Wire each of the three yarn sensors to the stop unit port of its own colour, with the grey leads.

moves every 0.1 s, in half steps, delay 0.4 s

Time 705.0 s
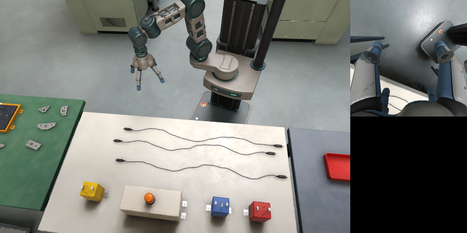C559 R446748458500600500591500458160t500407658i593500658m500593658r407500658e509669492

hold
B500500497
B500500489
B500500476
B500500464
R499500503 B500500454
B500500446
B500500438
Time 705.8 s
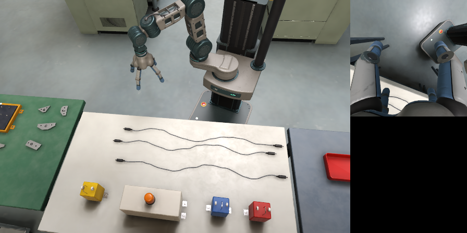C559 R445748462500600500589500455160t500407658i593500658m500593658r407500658e509669493

B500500432
B500500427
B500500423
R500500503 B500500421
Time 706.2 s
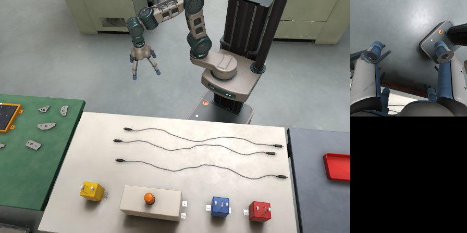C559 R441748482500600500581500442160t500407658i593500658m500593658r407500658e509669502

B500500421
B500500423
B500500427
B500500432
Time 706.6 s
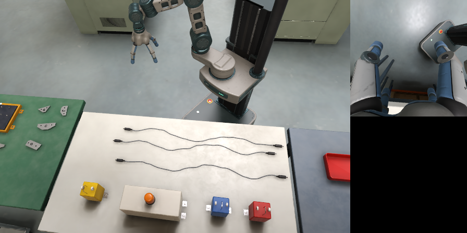C559 R441748510500600500566500425160t500407658i593500658m500593658r407500658e512669515

R499500497 B500500439
B500500447
B500500457
B500500467
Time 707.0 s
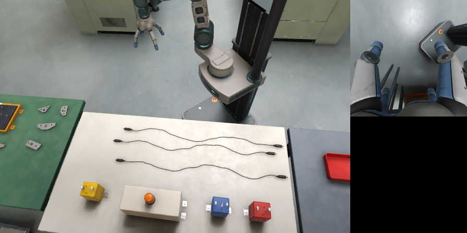C559 R447748537500600500547500412160t500407658i593500658m500593658r407500658e517669526

B500500479
R500500498 B500500490
R499500496 B505500498
B516500501
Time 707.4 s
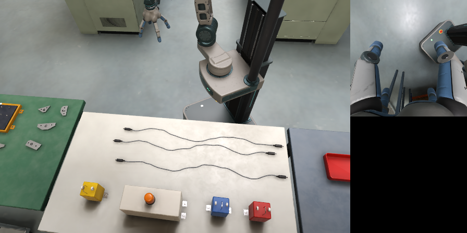C559 R454748553500600500535500406160t500407658i593500658m500593658r407500658e522669532

R496500499 B530500501
B543500501
B553500500
B558500500
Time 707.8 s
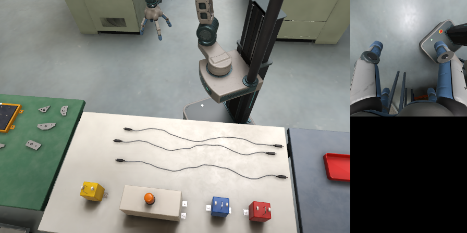C559 R453748553500600500533500406160t500407658i593500658m500593658r407500658e520669532

B559500500
B557500500
B551500500
B541500500
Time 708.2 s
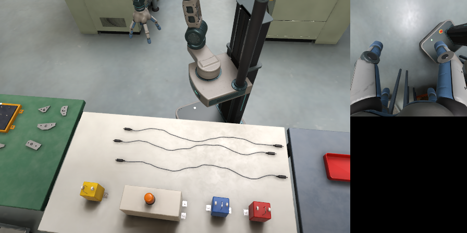C559 R432748546500600500533500406160t500407658i593500658m500593658r407500658e499669525

B528500500
B514500500
B503500504
B499500513
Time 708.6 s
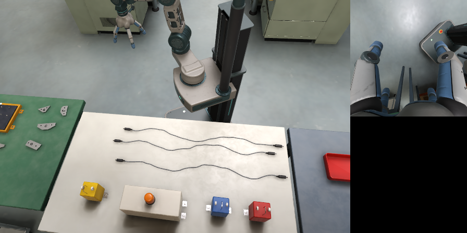C559 R410748539501600500533500406160t500407658i593500658m500593658r407500658e478669517

B499500526
R497500497 B500500539
R499500496 B500500550
B500500559
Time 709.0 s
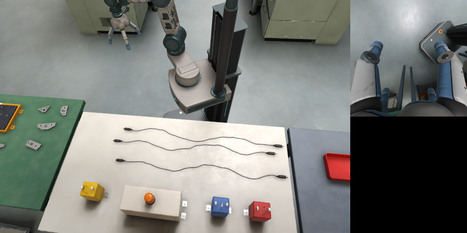C559 R407748536500600500534500406160t500407658i593500658m500593658r407500658e474669516

B500500566
B500500571
R498500499 B500500575
B500500577
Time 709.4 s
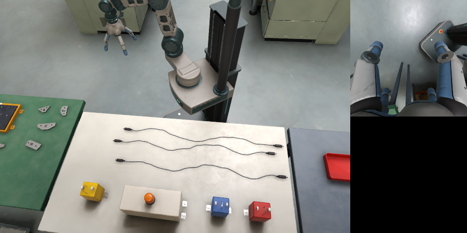C559 R400748520500600500547500412160t500407658i593500658m500593658r407500658e470669509

B500500577
B500500574
B500500569
B500500562
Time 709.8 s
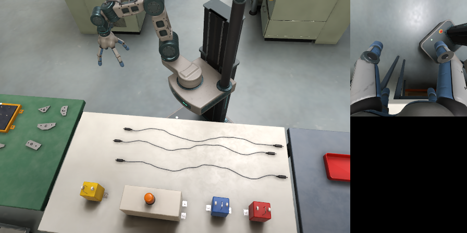C559 R394748493500600500566500425160t500407658i593500658m500593658r407500658e464669498

B500500554
R501500501 B500500544
B500500533
B500500521
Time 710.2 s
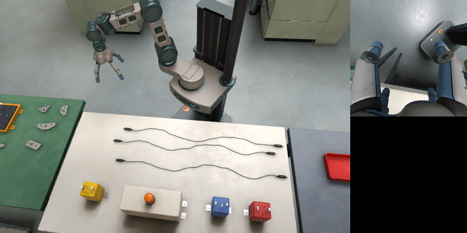C559 R394748466500600500580500440160t500407658i593500658m500593658r407500658e461669486

B500500509
R500500503
hold
hold
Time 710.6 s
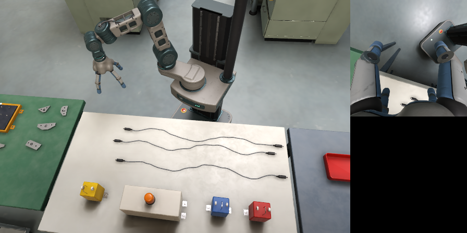C559 R396748453500600500586500449160t500407658i593500658m500593658r407500658e461669481

hold
R514500492499498498500t500504500i496500500m500496500r504500500
R527500483499496498500t500512500i488500500m500488500r512500500
R544500472498492497500t500512500
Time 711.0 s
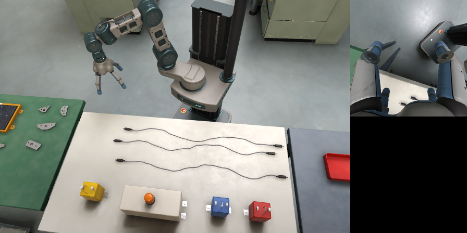C559 R396748454500600500586500449160t500407658i593500658m500593658r407500658e461669481

R557500463496490495500t500511499i489500499m500489499r511500499
R574502453496490495500t500511499i490500499m500490499r510500499
R587502443494488495500t500512500i489500500m500489500r511500500
R593502441494486495500t500513500i488500500m500488500r512500500
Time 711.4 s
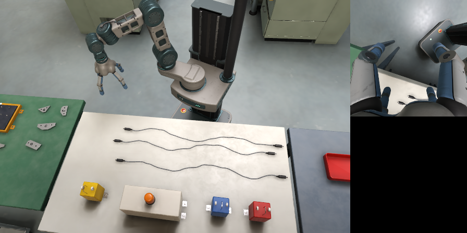C559 R401748450501600499588498452147t500417658i584500658m500584658r416500658e464668481

R593502441494486492500t500513500i488500500m500488500r512500500
R593502441494488492500t500512500i488500500m500488500r512500500
R595502440494488492500t500512500i488500500m500488500r512500500
R595502440495488494500t500512500i488500500m500488500r512500500
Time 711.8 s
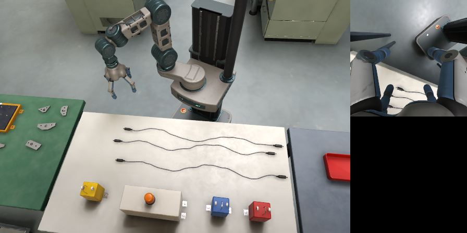C559 R418749439504600496591494460120t500432657i571500658m500571658r429500658e472668483

R594502439495488494500t500512500i488500500m500488500r512500500
R592502440494488492500t500512500i488500500m500488500r512500500
R593502441494488492500t500512500i488500500m500488500r512500500
R595502440495488494500t500512500i488500500m500488500r512500500
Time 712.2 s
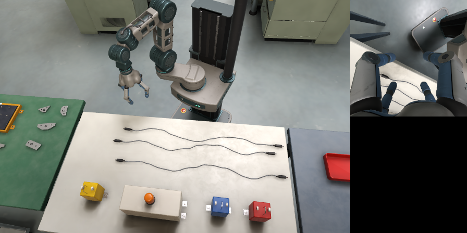C559 R438749427509599494594490468090t500448657i557500658m500557658r443500658e476669485

R595502440495488494500t500512500i488500500m500488500r512500500e475498483
R594502439494488492500t500512500i488500500m500488500r512500500
R592502440494488492500t500510500i488500500m500488500r512500500
R595502437495488494500t500505500i487500500m500487500r513500500
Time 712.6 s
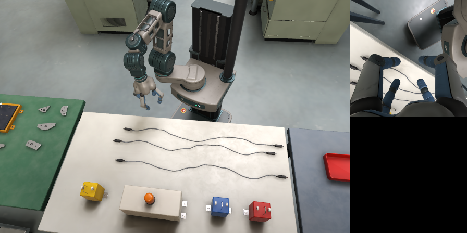C559 R458749415513599492596485477060t500463657i542500658m500542658r458500658e475670485

R595502437494490495500t500504499i494500498m500494498r506500498
R593502441494490495500t500516493i478500489m500478489r522500489
R593502441494488492500t500504498i493500497m500493497r507500497
R594502439494488492500t500510494i481500491m500481491r519500491
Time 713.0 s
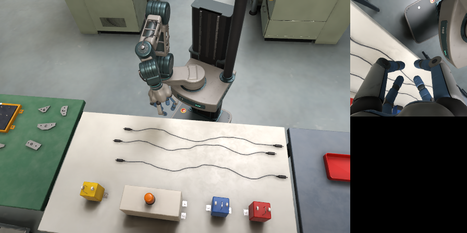C559 R478750402518598490597481485033t500476658i528500658m500528658r472500658e470669478

R594502439495488494500t500492504i508500506m500508506r492500506
R593502441494488495500t500501500i499500500m500499500r501500500
R593504441494488495500t500492505i511500506m500510506r489500506
R593504441494490495500t500495502i507500503m500507503r493500503
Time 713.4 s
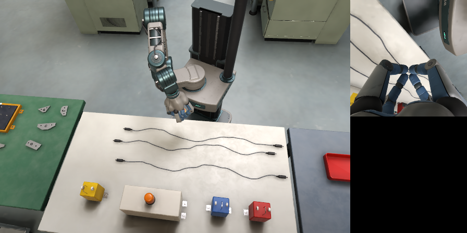C559 R498750390523597488597476494009t500485653i513500652m500513652r487500652e468668464

R594504439495490494500t500495502
R592504440495488494500
R592504442492488493500
R593502441492488493500
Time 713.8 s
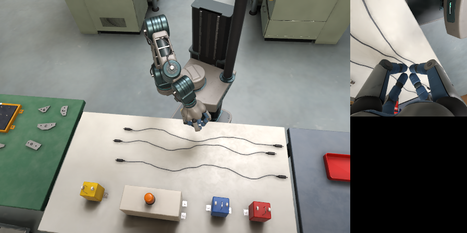C559 R518751377527595487596473503021t500479657i520500656m500519656r480500656e472668448

R592502440494488495500
R592504440495488494500
R593506441494488492500
R592506443492486493500e552526432
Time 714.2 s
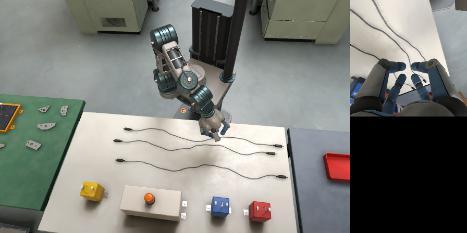C559 R537752365532594486594469512025t500478657i522500657m500522657r478500657e481669432

R592506440492486493500
R591506441492486493500
R592506440491486492500
R593508441491484492500
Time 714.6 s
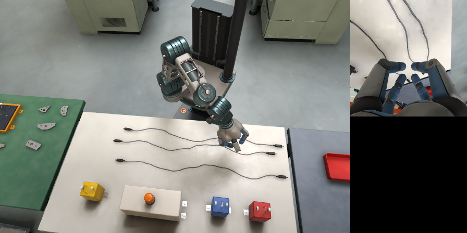C559 R557753352537592487591466523026t500478657i522500657m500522657r478500657e492672416

R591508441491482492500
R591512441490480490500
R589514442490478490500
R575514450492478489500
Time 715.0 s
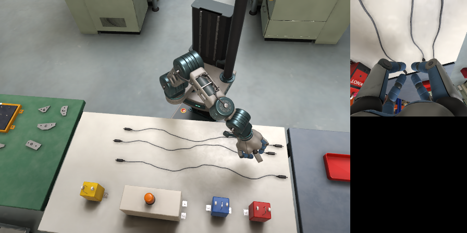C559 R577755340543589487586463534026t500478657i522500657m500522657r478500657e505679402

R559514459492478489500
R539512472490482490500
R523508483491486492500
R511506492495490494500
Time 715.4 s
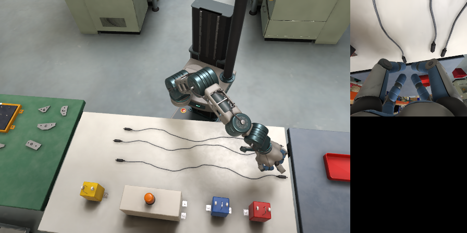C559 R596757329551586490577460549026t500478657i522500657m500522657r478500657e518688388

R506506495496492495500
R503506498498494497500
R500502500
R497500500499498498500
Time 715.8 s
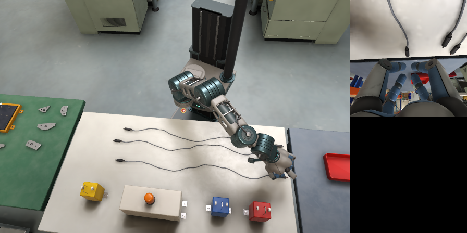C559 R602759324557582491569459559026t500478657i522500657m500522657r478500657e521694383

hold
hold
hold
R500514500
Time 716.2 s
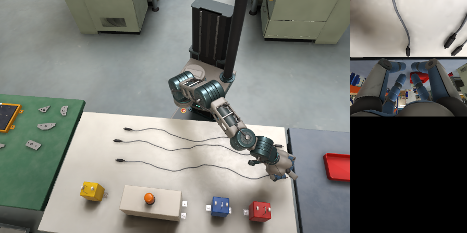C559 R602760324558581492566458562026t500478657i522500657m500522657r478500657e521694382

R502528499
R503544498500498500500
R503552498
R502550499
R499538498
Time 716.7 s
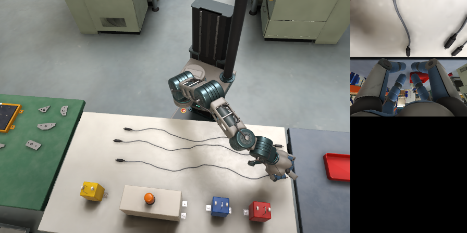C559 R602762324558581492566458562026t500478657i522500657m500522657r478500657e521695381

R499524498
R500514500
R500508500
Ri501500501
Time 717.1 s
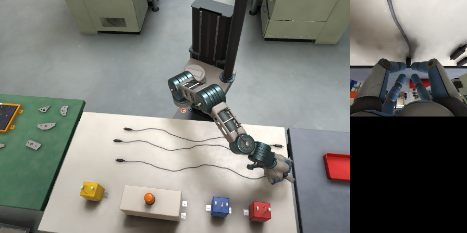C559 R603772324558581493565458563026t500478657i522500657m500522657r478500657e522699379

hold
Rt500498501
Ri502500501
Rm500496500r504500500
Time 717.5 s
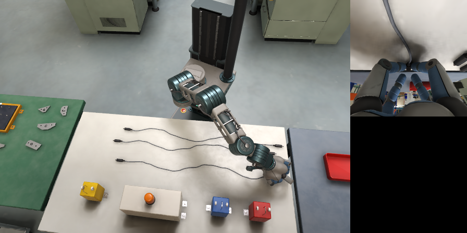C559 R603774323559581492565458563025t500479657i521500657m500522657r478500657e522700379

hold
Rm500496500r504500500
Rm500496500r504500500
Rm500496501r504500501
Rm500496500r504500500
Rm500495500r505500500
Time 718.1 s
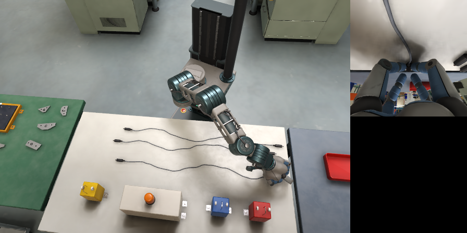C559 R603774323559581492565458563021t500479657i521500657m500519657r481500657e522700379

Rm500494500r505500500
Rm500495500r505500500
Rm500495500r505500500
Rm500494500r506500500
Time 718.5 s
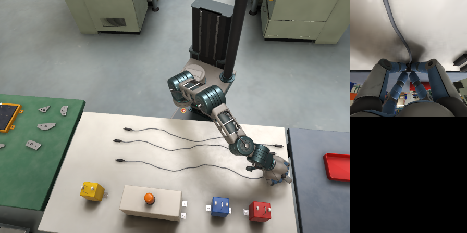C559 R603774323559581492565458563016t500479657i521500657m500514658r486500657e522700379

Rt500505498i491500496m500488493r512500493
Rt500519490i471500483m500469477r531500477
Rt500530480i457500466m500455456r545500457
Rt500530478i456500462m500453452r546500452
Rt500528480i460500464r546500453
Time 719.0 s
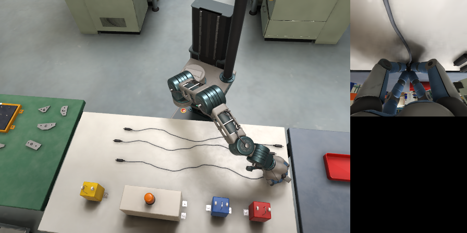C559 R603774323559581492565458563013t500479657i521500657m500511659r489500659e522700379

Ri459500464
hold
hold
R500488500
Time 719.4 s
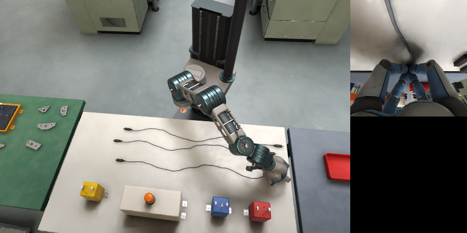C559 R603774323559581492565458563004t500485654i514500654m500508657r492500657e522700379

R497472500500502500500
R493456498500512500500t500526482i461500467m500456456r544500457
R486452498500520500500t500521487i467500475m500461466r539500466
R483454497500530500500t500519489i470500479m500464470r535500471
R481460494501536502500t500522486i466500474m500460464r539500465
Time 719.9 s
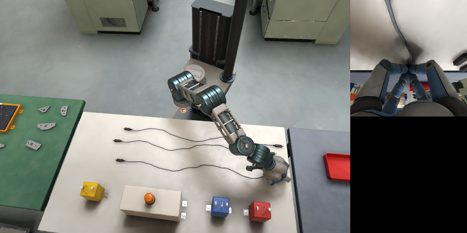C559 R603772323558581492566458563004t500485654i514500654m500508657r492500657e522699380

R478464494501538502500t500525483i462500469m500457459r543500459
R475466493500538500500t500528480i459500463m500454452r546500453
R471470491500540500500
R470472490501540502500
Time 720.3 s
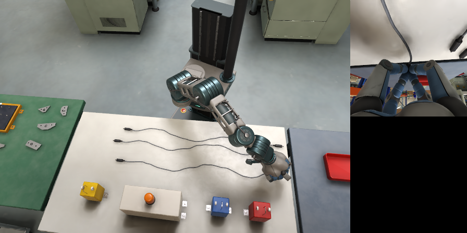C559 R599763322556581481577458548005t500484654i514500654m500508657r492500657e519691387

R472476489501540502500m500454453e494486529
R469478488501538502500
R468480486500538500500
R469484485500540500500
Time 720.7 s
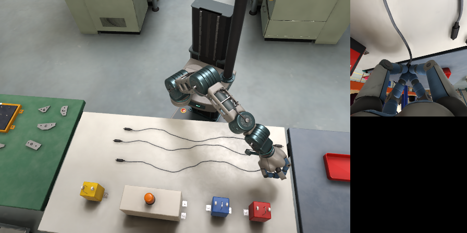C559 R593756320548581467588458524004t500485654i514500654m500508657r492500657e517685394

R469486485501540502500
R467486485501538502500
R468488484500538503500
R473492483500540503500
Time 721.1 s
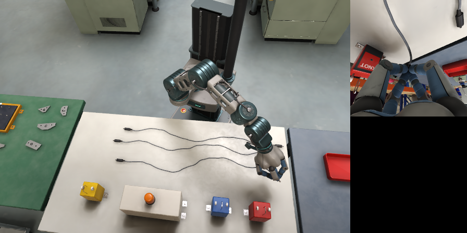C559 R587752317537581455591458498004t500485654i514500654m500508657r492500657e516682399

R474494482501540502500
R474496482500540500500
R476498481500540500500
R481498481498538501500
